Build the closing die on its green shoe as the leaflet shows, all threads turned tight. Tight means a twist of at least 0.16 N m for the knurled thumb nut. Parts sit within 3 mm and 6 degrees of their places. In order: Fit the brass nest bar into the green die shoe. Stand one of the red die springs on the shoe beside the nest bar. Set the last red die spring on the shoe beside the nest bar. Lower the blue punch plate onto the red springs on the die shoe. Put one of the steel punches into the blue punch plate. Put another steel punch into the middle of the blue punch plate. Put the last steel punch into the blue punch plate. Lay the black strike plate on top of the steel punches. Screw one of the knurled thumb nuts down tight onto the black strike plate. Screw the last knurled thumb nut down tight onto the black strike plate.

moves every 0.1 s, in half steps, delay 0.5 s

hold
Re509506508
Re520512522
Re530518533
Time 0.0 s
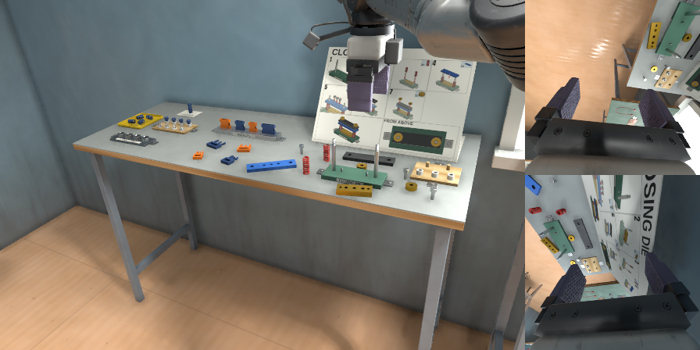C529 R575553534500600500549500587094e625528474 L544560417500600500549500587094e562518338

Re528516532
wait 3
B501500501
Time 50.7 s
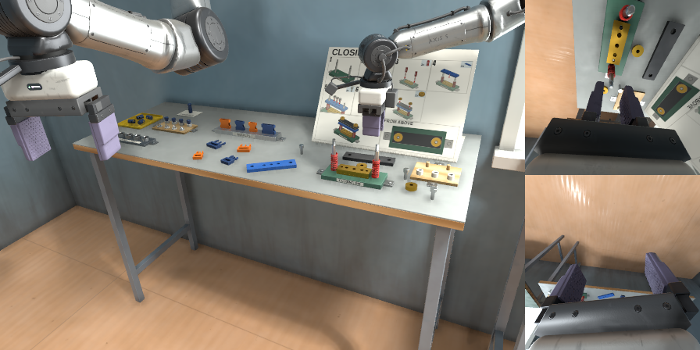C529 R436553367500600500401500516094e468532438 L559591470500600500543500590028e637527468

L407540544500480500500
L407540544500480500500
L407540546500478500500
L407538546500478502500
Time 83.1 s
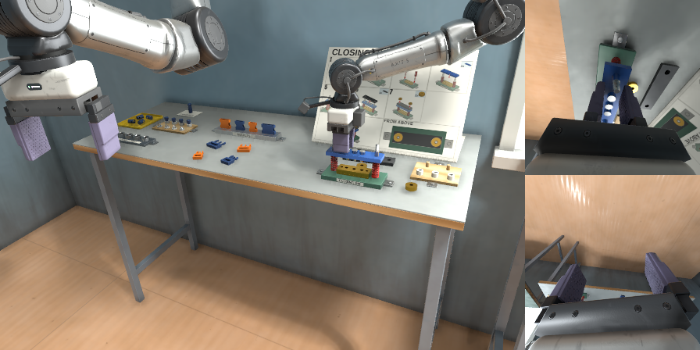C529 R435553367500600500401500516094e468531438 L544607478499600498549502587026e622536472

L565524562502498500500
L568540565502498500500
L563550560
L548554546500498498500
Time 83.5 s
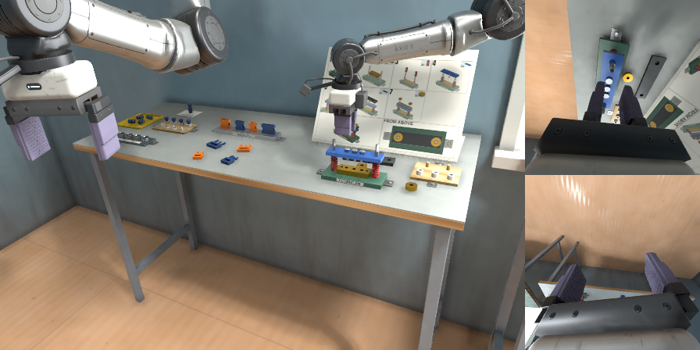C529 R435553367500600500401500516094e468531438 L548598481500600498548502588035e627533474

L532554531502498498500e501500506
L515542515502498500500e494506499
L507528506
L502512502
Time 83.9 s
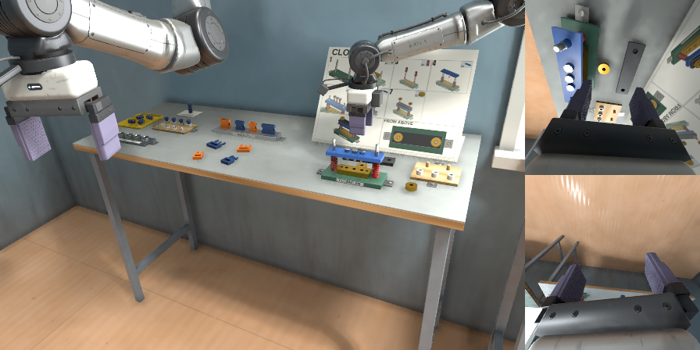C529 R436553367500600500401500516094e468531438 L561606494500600499547501588061e635528480

L500504500
hold
hold
hold
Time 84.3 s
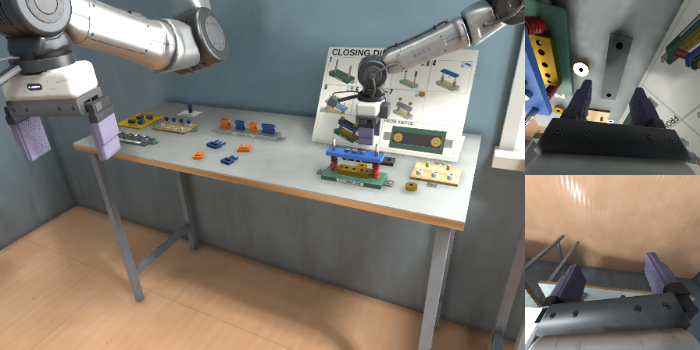C529 R435553367500600500401500516094e468532438 L566615499500600500546500589061e635528481

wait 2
L500514500500500500490
L502530500
L502546500
L500554500
L498546500
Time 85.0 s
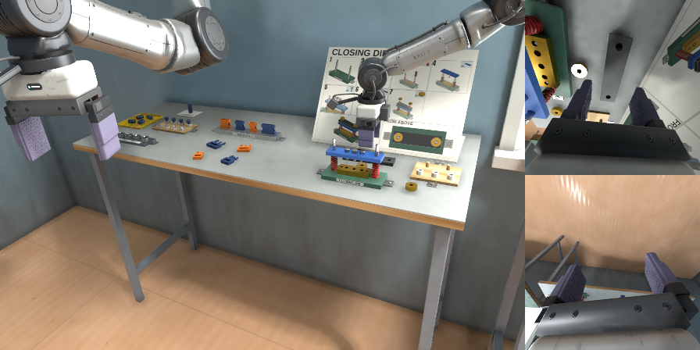C529 R435553367500600500401500516094e468532438 L566615499500600500546500589061e634528481

L500530500
L502516500
L502508498500500500460
L498504500500500500460
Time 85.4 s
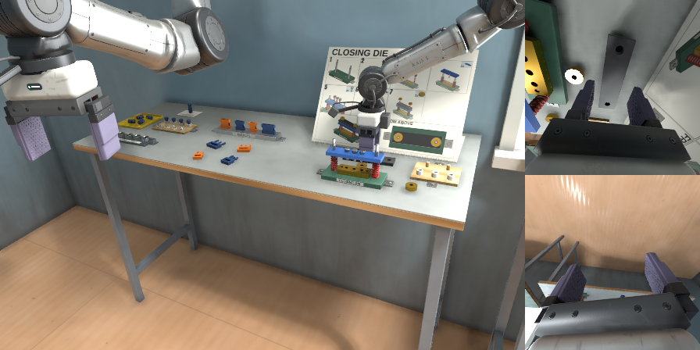C529 R436553367500600500401500516094e468532438 L566624499500600500546500589051e631531481

L498502500500500500460
L500502502500500500490
L500502500500500500490
L500502500500500500490
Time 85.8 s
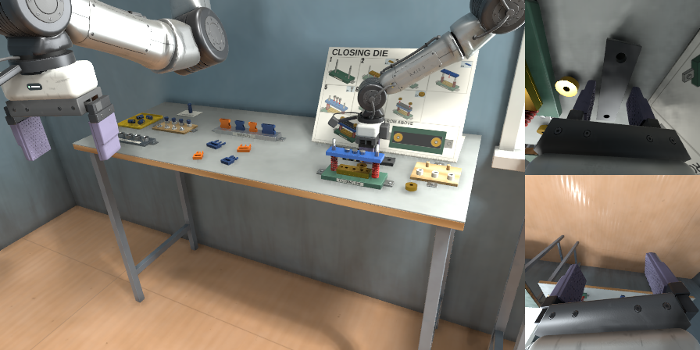C529 R436553367500600500401500516094e468532438 L566628499500600500546500589042e629532481

hold
hold
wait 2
L500486500
L496466497
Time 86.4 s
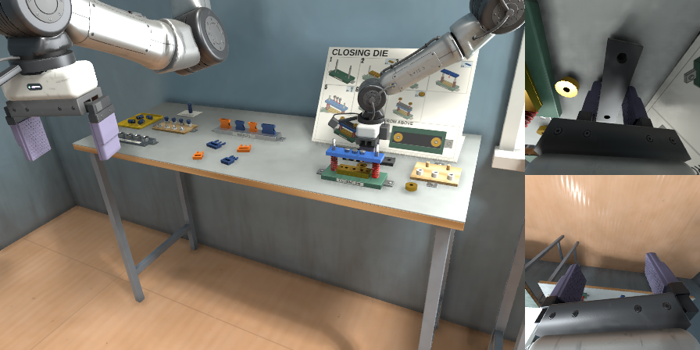C529 R436553367500600500401500516094e468532438 L566629499500600500546500589036e629532481

L489438485
L480416469500502500500
L470412449
L462420437500502500500e506498462
L457430432500502500500e494506458
L455436432500504500500
L459454439
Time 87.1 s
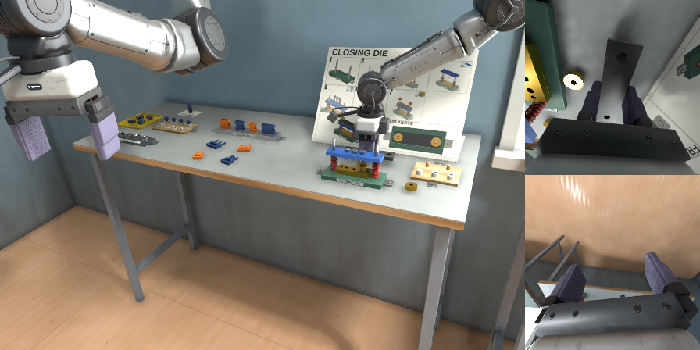C529 R436553367500600500401500516094e468532438 L565620497500600500546500589036e633530480

L468476448
L480500469
L492514488
L498514498
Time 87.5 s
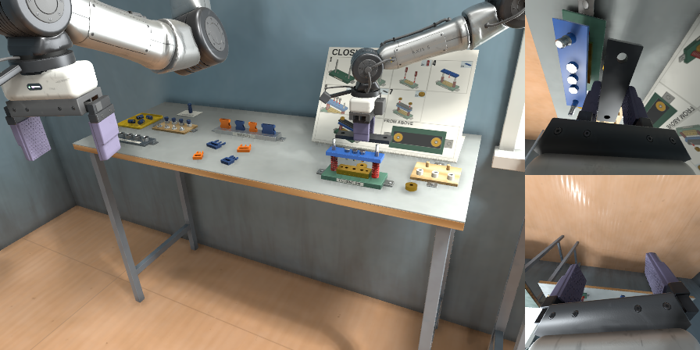C529 R435553367500600500401500516094e468532438 L557603483500600500548500588036e633530472

hold
hold
hold
hold
